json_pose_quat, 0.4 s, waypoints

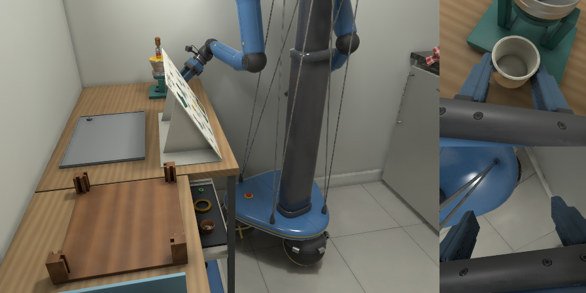R 143 -215 628, 10 0 -100, 76 -64 8, 94. L 308 407 901, 3 78 -62, 100 -5 -1, 51. Base. Camera -1151 990 1420, 77 -42 -49, -48 -87 -2
{"right": {"position": [0.143, -0.215, 0.628], "rotation": [0.021, 0.904, 0.424, 0.045], "gripper": 0.094}, "left": {"position": [0.308, 0.407, 0.901], "rotation": [0.303, -0.655, -0.618, -0.312], "gripper": 0.051}, "base": [0.000, 0.000, 0.000]}

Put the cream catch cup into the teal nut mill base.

{"left": {"position": [0.313, 0.433, 0.896], "rotation": [0.296, -0.666, -0.602, -0.327], "gripper": 0.041}}
